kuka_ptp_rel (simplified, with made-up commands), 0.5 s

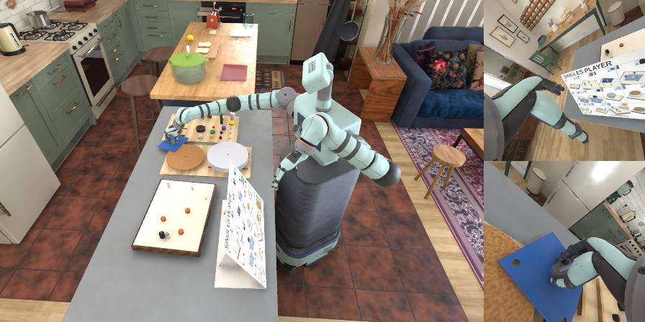R joints 65 55 -37 53 65 -83 76, 673 -482 39, -1 3 -100, 72 -69 -3, 24, tips 13 18 105, 20 54 106, 6 56 106. L joints 114 89 -62 99 129 -118 87, 496 332 391, 0 0 -100, -98 -20 0, 81, tips 13 10 103, 18 -89 104, 3 -90 105. Torso joints 211. Base. Camera 944 858 1089, -35 -65 -68, -88 47 1

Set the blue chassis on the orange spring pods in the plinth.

R: PTP_REL {A1 0.01, A2 -0.01, A3 0.00, A4 -0.05, A5 0.00, A6 0.03, A7 -0.04}
R: GRIP(6.3)
R: SET_thumb({thumb_x 1.0, thumb_y 16.7, thumb_z -3.8})
R: SET_index({index_x -1.1, index_y -4.1, index_z -2.5})
R: SET_middle({middle_x -0.9, middle_y -4.9, middle_z -2.6})
